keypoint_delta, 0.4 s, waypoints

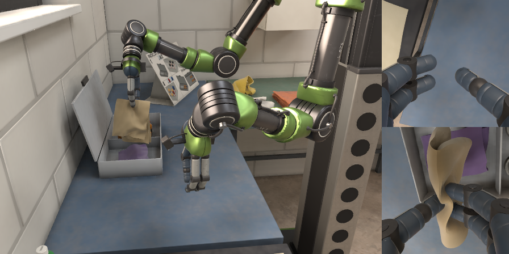R -200 365 1032, -2 98 -17, -4 17 98, 0, tips 0 -8 145, 12 8 146, -12 7 147. L -5 432 649, -14 99 0, -35 -5 93, 19, tips 0 19 145, 12 -17 146, -12 -17 146. Base. Camera 594, 0 41 91, 100 1 0

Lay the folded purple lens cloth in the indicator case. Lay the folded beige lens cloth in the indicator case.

R482505449509497491507499491t500527484i500479489m500479488 L509499493498501496500500496t500501501i500500500m500500500 B500500500
